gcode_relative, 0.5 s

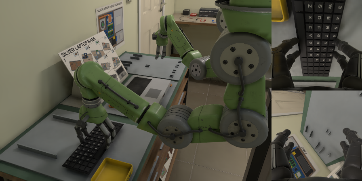R 480 -608 960, 36 -62 -70, -35 61 -71, 124, tips 18 -70 147, 18 70 147, -18 70 147, -18 -70 147. L 490 154 844, 1 0 -100, 100 1 1, 82, tips 19 47 147, 18 -51 147, -18 -51 147, -18 51 147. Base. Camera 122 709 1392, 31 -82 -47, -94 -35 -1

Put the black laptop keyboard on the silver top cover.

T1 G91 G1 X0.0 Y0.0 Z0.0 A0.0 B0.0 C0.0 S124.0
T2 G91 G1 X-0.4 Y0.3 Z5.9 A0.0 B0.0 C0.0 S63.4
T2 M100 (thumb) 0.0 -7.8 -0.5
T2 M100 (index) 0.0 11.1 -1.3
T2 M100 (middle) 0.0 11.0 -1.3
T2 M100 (ring) 0.0 -11.3 -1.2
